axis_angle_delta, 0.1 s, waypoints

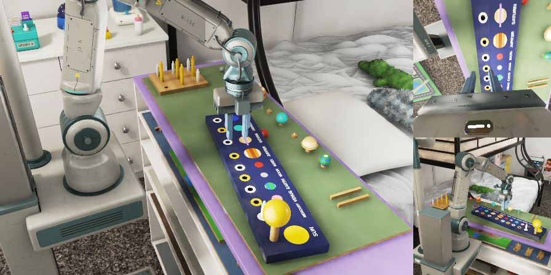R 397 -194 154, 0 0 -100, 98 -20 0, 29. Base. Camera -50 -999 754, 34 76 -56, 91 -42 -1

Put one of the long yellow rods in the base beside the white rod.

position: 1.0 12.4 0.8; rotation: 0.99 0.06 -0.09 0.2
base: 0.0 0.0 0.0
